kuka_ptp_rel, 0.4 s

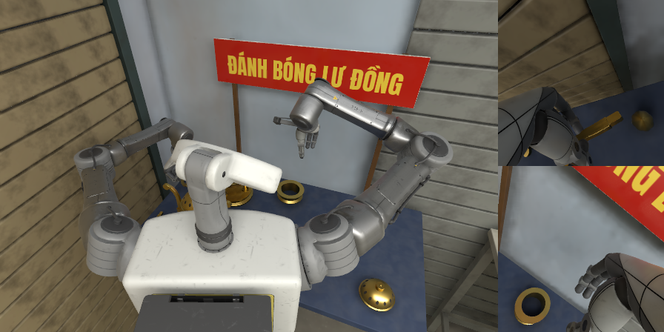R joints 75 69 -45 116 -113 102 -105, 569 -241 323, 0 0 -100, 94 -34 0, 45, tips 14 20 134, 25 81 135, 7 82 135, -12 82 131. L joints 72 49 -70 71 -104 98 -55, 669 246 96, -8 -35 -93, 3 -94 35, 1, tips 18 -39 122, 19 -64 123, 7 -49 68, -11 -46 60. Torso joints 707. Base. Camera -303 -87 944, 78 4 -62, 2 -100 -3

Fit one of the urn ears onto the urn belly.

R: GRIP(44.7)
L: PTP_REL {A1 -0.88, A2 -1.79, A3 5.54, A4 -7.21, A5 10.17, A6 2.42, A7 4.11}
L: GRIP(0.0)
